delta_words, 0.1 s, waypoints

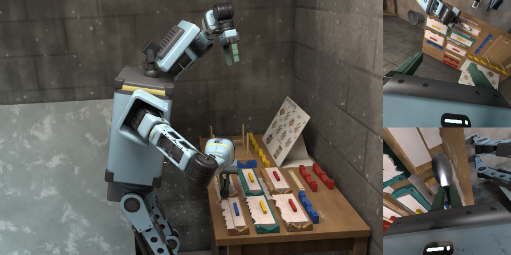R 105 815 1609, 1 99 17, -100 0 9, 15. L 158 288 1704, 15 96 -24, -17 27 95, 110. Base. Camera 877, -2 32 95, 100 5 0

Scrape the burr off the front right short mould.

R down 1 tipaway 2 close 15 L right 1 down 1 tipaway 1 B500500500
